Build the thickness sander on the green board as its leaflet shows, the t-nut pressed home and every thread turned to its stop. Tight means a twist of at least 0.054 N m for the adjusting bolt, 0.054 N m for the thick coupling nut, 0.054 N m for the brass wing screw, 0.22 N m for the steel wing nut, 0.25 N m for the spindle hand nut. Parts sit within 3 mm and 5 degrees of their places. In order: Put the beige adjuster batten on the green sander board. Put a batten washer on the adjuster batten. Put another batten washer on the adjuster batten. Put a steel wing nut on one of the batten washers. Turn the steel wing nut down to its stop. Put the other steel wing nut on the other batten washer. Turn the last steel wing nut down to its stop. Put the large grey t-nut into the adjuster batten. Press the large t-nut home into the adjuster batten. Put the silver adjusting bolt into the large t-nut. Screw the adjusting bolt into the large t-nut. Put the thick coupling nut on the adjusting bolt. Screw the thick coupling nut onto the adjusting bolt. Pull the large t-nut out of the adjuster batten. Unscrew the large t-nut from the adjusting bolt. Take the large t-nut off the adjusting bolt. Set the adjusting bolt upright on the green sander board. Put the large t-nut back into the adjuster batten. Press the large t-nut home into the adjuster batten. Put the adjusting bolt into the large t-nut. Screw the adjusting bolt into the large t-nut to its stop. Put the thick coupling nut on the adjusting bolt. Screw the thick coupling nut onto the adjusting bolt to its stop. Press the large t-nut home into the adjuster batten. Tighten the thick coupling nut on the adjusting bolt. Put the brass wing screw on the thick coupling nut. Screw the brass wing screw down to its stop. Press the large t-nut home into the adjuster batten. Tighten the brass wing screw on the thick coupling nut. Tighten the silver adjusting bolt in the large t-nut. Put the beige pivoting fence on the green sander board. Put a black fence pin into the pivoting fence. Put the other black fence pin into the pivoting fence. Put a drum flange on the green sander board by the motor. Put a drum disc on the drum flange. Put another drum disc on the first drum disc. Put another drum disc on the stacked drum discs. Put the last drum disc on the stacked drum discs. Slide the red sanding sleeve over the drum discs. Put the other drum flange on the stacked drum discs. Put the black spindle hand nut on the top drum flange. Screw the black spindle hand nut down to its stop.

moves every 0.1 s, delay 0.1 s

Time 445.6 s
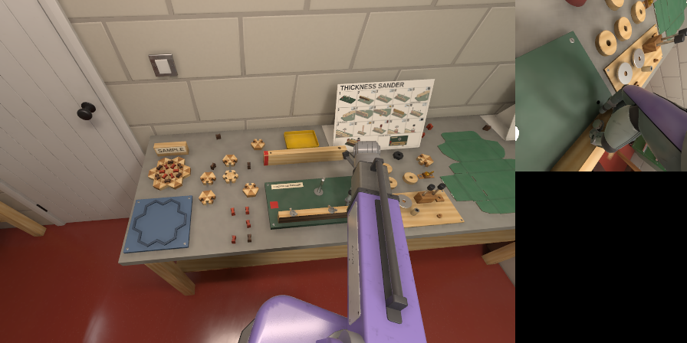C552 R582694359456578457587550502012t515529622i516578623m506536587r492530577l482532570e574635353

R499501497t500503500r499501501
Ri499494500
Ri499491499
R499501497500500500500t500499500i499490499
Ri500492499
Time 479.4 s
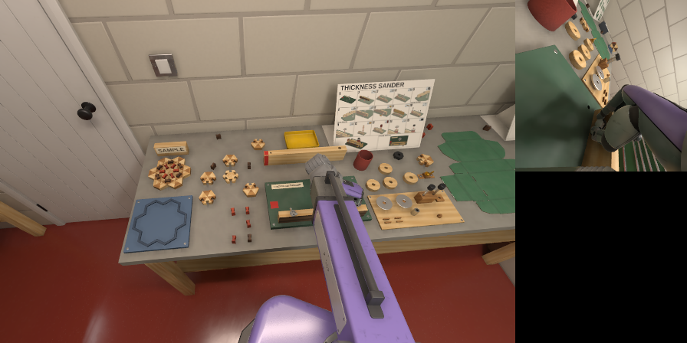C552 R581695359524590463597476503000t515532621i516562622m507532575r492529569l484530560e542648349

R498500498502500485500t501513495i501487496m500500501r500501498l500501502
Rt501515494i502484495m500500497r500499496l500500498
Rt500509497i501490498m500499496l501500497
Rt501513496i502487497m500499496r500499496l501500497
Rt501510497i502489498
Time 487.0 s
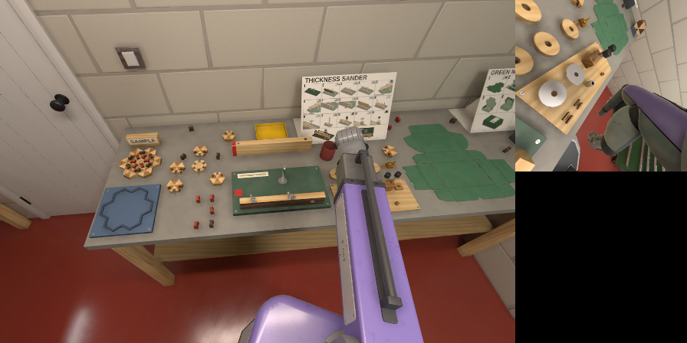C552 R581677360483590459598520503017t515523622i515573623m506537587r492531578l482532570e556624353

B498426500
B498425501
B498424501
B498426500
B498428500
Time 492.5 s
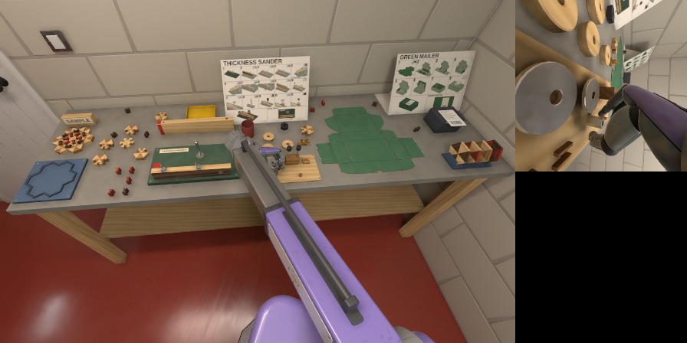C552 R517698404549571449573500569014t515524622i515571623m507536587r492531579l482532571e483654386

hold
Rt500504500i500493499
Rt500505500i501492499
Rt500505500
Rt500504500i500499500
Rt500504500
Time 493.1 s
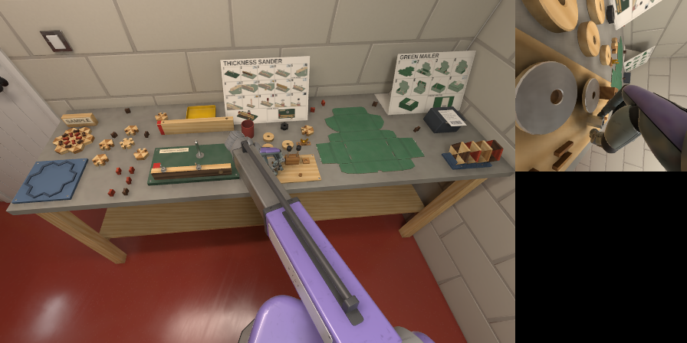C552 R517698404549571449573500569006t515529622i516564622m507536587r492531579l482532571e483654385

Rt500504500
Rt500505500i500498500
Rt500505500i500497500
Rt500504500
Rt500503499i500497500l500501500
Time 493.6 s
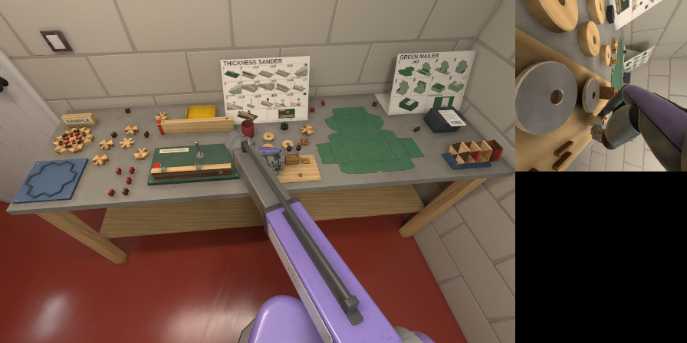C552 R516698404549571449573500569001t515534622i516564622m507536587r492531579l482532571e483654385

Rt501509496i501490498m500499497r500499497l501500498
Rt502516493i503483496m500498496r500499496l502499496
Rt502517493i503482495m500498496r500499496l502499496
Rt502520493i503482495m500498496r500499496l502499496
Rm500498496r500499496l501499496
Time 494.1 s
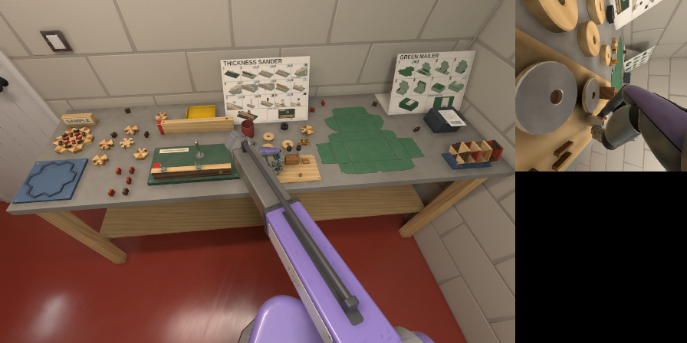C552 R517698404549571449573500569000t515535622i516561622m507534583r492530575l483531566e483654386

Rt502520492m500499496r500499496l501499496
Ri502484495m500499496r500499496l501499496
Rt503520492m500499496r500499496l501500497
R501497499m500499496r500499496
R501493499m500499496r500499496l500500498
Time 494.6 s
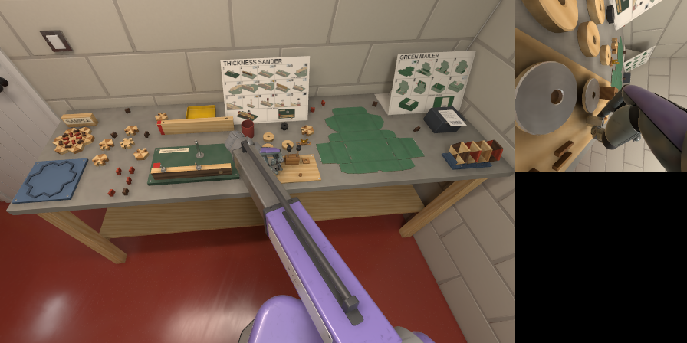C552 R516698404549571449573500569000t515534622i516560622m507532577r492528570l484530560e483654385

R501487500m500499496r500499496l500500498
R500483499500499501500
R498482497503496508500m500500497r500500497l500501499
R496482495506493517500
R495486493510488527500
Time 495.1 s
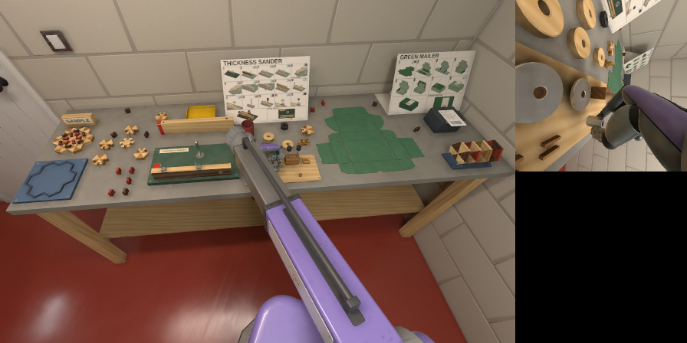C552 R516692404545575452570503571000t515534622i516560622m507532572r492528566l483530557e484648384

R494492492512485533500m500501498r499501498
R493497490514483536500
R492500491514483538500
R493502491514483538500
R493503492514484538500
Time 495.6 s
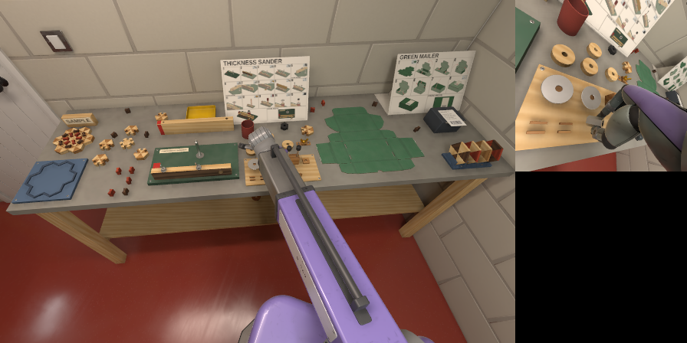C552 R510690401504597477541519589000t515534622i516560622m507532570r492528565l483531557e505633364

R493504492514484538500
R494505492514483539500
R495506493514484538500
R496508495514485536500
R497511497511489528500
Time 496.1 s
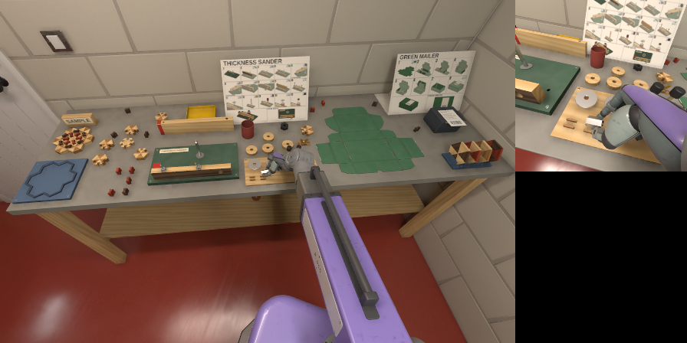C552 R504693398448585492503511599000t515534622i516560622m507532570r492528565l483531557e532641350

R498512497508492520500
R499508498504496511500
R500503498502498505500t504521491r500501498
R500500499
hold
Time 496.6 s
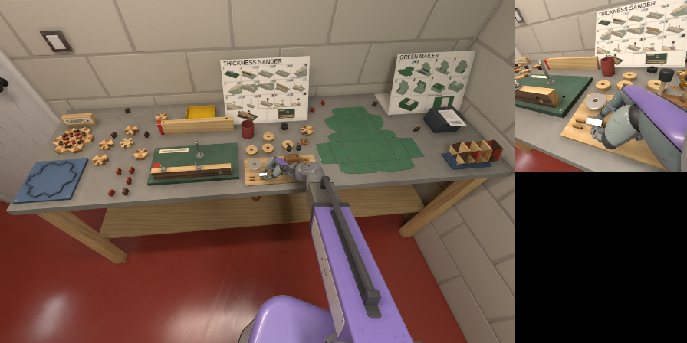C552 R502696397430571494491500600000t515534622i516560622m507532570r492529565l483531557e543655349

hold
hold
R501504500498501500500
R501508501497501500500
R500509502496501501500
R500507502497500501500
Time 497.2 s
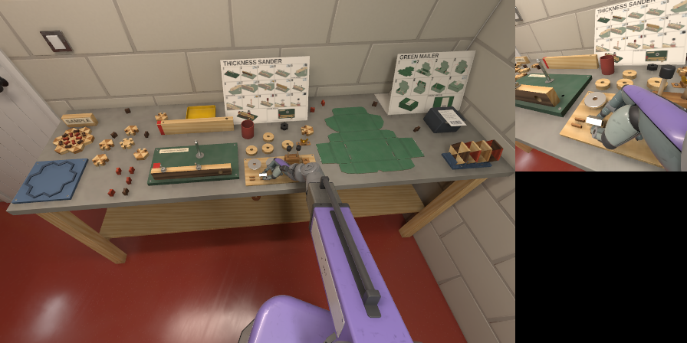C552 R502698398430571493492502600000t516534622i516560622m507532570r492529564l483531557e543656350

R501504500498500500500
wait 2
R500500500
hold
Rt500511496i501493498r500500499
Rt500501500i500501500r500499500l499500500
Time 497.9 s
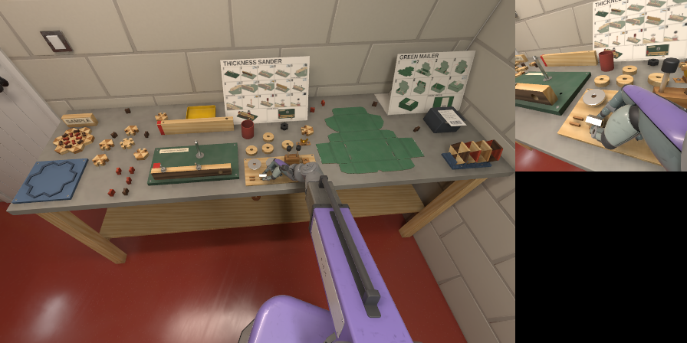C552 R502700398429570491492505600000t517534622i516560622m507532570r492529564l483531557e542658352

Rt500499500r499500500l499500500
Rr500501500l501500500
Rt500500499i500501500r500501500l501500500
Rt500500499
Rt500496500i499505501m500500501l500500501
Rt499493500i499508501m500500503r500500503l500499505
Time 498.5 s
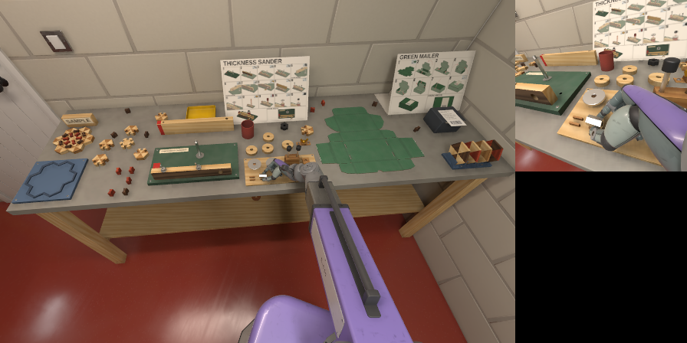C552 R502700398429570491492505600001t517531622i516562622m507533570r492529565l483531556e542658352

Rt498492500i499508501m500502511l500500509
Rt499496499m500501507r499501510
Rt499499500i500504500m500503511l500502508
R501499499r499501507
Rm499502507r500501503l500502505
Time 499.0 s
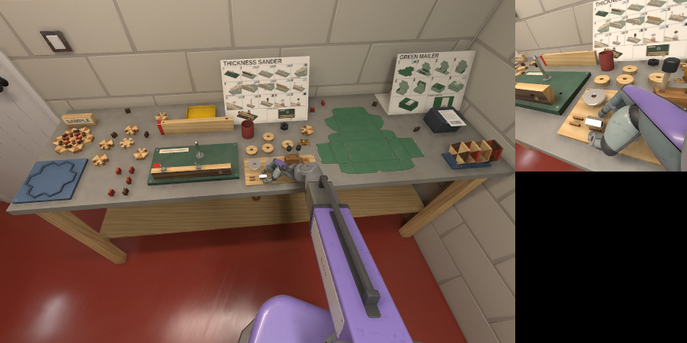C552 R502700398429570491492505600013t516524622i515570623m507534579r492530574l482531566e542658352

Rr500501502l500501502
Ri500501499l500501502
Ri499501499
hold
Ri499500500
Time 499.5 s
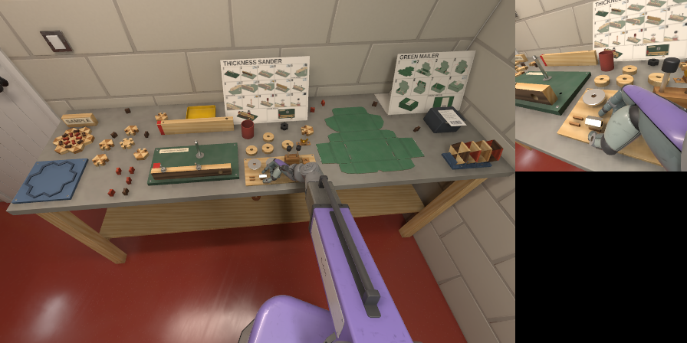C552 R502700398429570491492505600015t515524622i515572622m506536586r491531578l482532570e542658351

Ri500499500
hold
Ri500499500
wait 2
R497496498501500485500
R493493498503499468500
R490492497505498457500
R489493498506498452500
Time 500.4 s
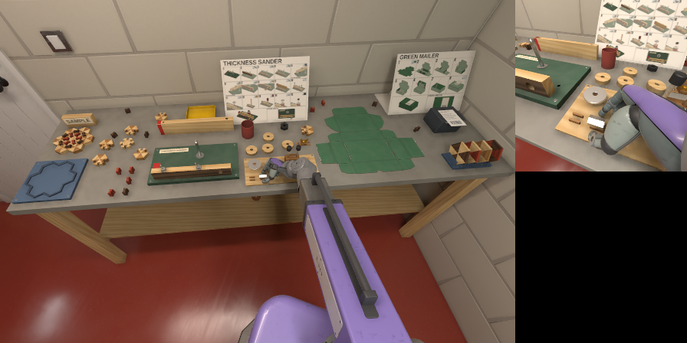C552 R501700398451587492492505600014t515524622i515571623m506536586r491531578l482533570e536651351

R488495498506499449500
R488496499507499448500
R488497499507498448500
R488499499507498447500
R489501499507499450500
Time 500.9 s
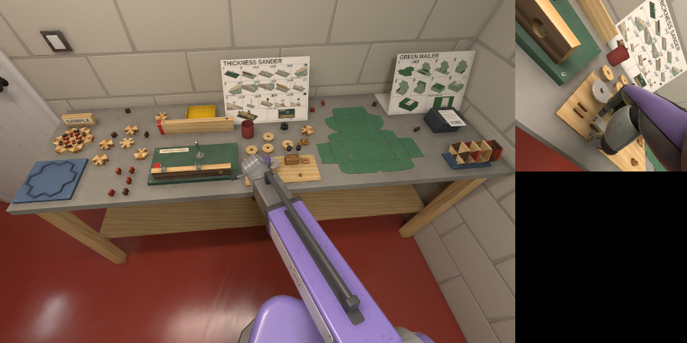C552 R498699397535594500493502600014t515524622i515571623m506536586r491531578l482533570e501643347

R490502499506499457500
R494501498504499472500
R497500499502500487500
hold
hold
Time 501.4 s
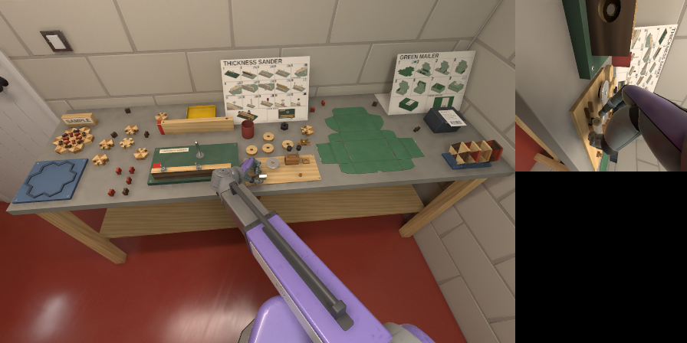C552 R497699397576565507492499600014t515524622i515571623m506536586r491531578l482533570e477656346

hold
R501499499
hold
R500499498499499500500
R500500497498499499500
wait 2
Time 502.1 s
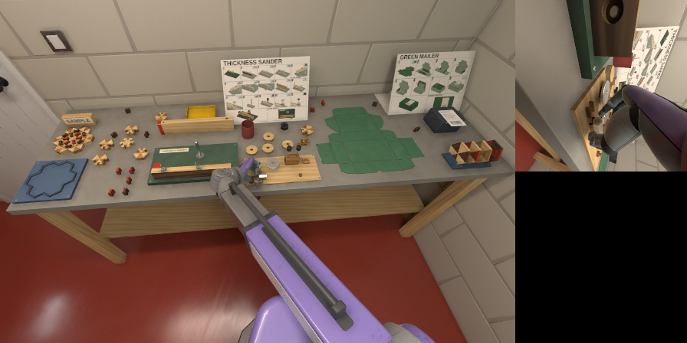C552 R497699397576564506491501600014t515524622i515571623m506536586r491531578l482533570e476656346

hold
Rt500504499i500501500
Rt500506499i500499500
hold
Rt500504500
Rt500503500
Rt500503500i500499500
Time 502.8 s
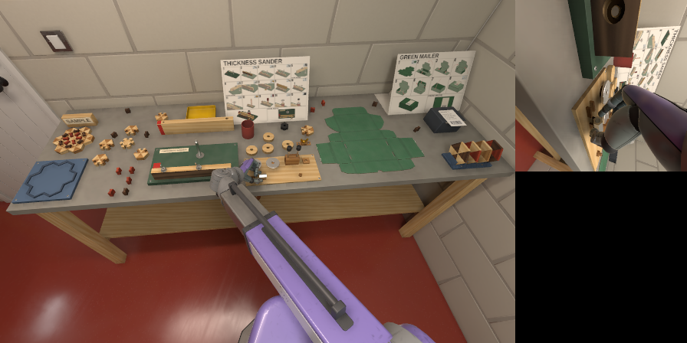C552 R497699397576564506491501600008t515530622i515570623m506536586r491531578l482533570e476656346

Rt500503500
Rt500503500
Rt500503500i500499500
Rt500503500i500499500
Rt500503500
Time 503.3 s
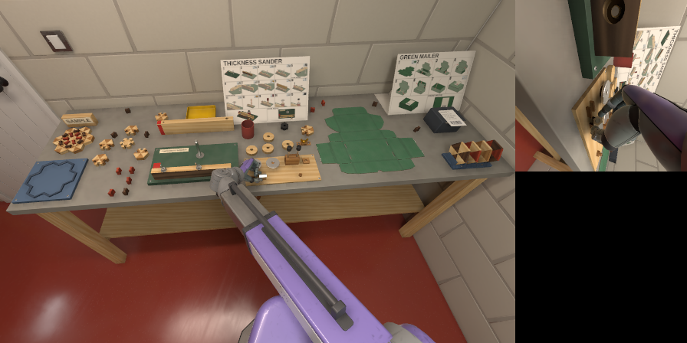C552 R497699397576564506491501600003t516534622i515569623m506536586r491531578l482533570e476656346

Ri500499500
Rt500498500
Ri500499500
Ri500499500
Ri500499500
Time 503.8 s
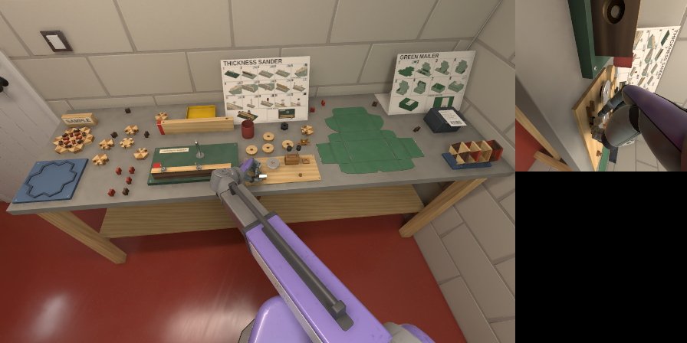C552 R497699396576564506491501600003t515534622i516568623m506536586r491531578l482533570e476656346

Ri500498500
hold
Ri500498500
Rt500499500i500498500
Ri500497500
Ri500496499
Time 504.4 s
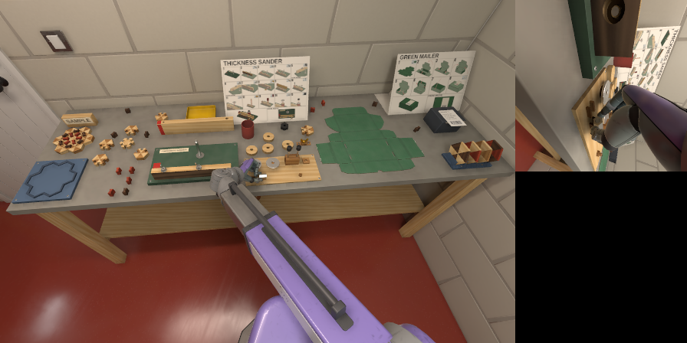C552 R497699397576564506491501600002t515533622i516565623m506536586r491531578l482533570e476656346

Rt500502500i500498500
Rt501508498i501494499m500500498r500499498l501500499
Rt501514495i502487497m501498496r500499496l501499496
Rt502517493i503482495m501498496l502499496
Rt501515494m501498496r500499496l502499496
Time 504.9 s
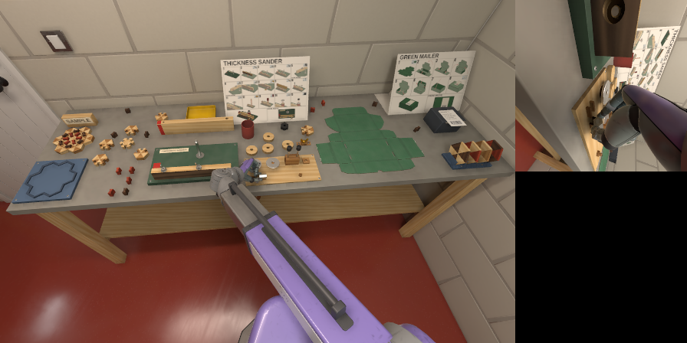C552 R497699397576564506491501600000t516535621i516563622m506536585r491531577l482532568e476656346

Rt502516494i503482495m500498496r500499496l501500496
Rm500499496r500499496l501499496
Rm500499496r500499496l501499496
Rm500499496r500499496l501500496
Rt502517493m500499496r500499496l500500497
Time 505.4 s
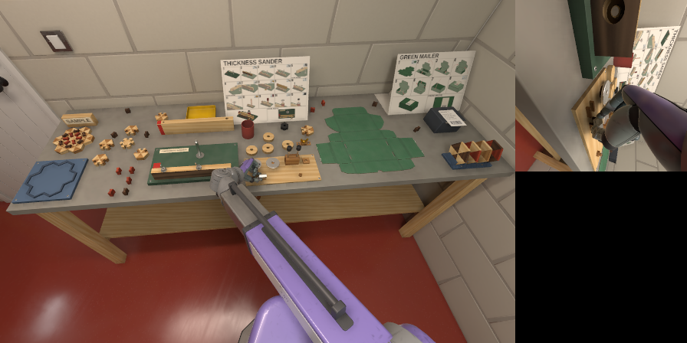C552 R497699397576564506491501600000t515535621i517561622m507533578r492529571l484531562e476656346

R500497499m500499496r500499496l500500498
R500493499m500500496r500500496l500500498
R501489499
R501485500m500500497r500500497
R501476500
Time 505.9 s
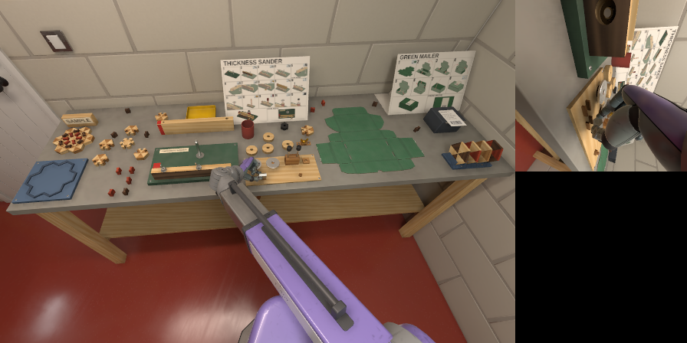C552 R496696396576564506491501600000t515535621i517561622m507532572r492529566l483531557e476654345

R501467500m500500498r500500497
R501462499
R501464499
R500476500
hold
